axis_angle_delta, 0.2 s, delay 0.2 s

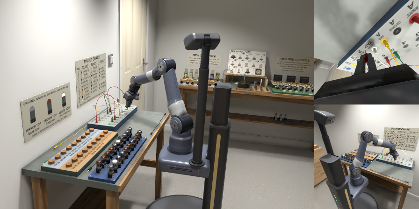R 512 -312 106, 35 -20 -92, 51 86 0, 10. Base. Camera -168 1675 767, 21 -93 -29, -97 -23 3

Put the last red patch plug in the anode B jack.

position: 3.0 -3.0 -1.0; rotation: -0.52 -0.85 0.04 13.0; gripper: 0.0
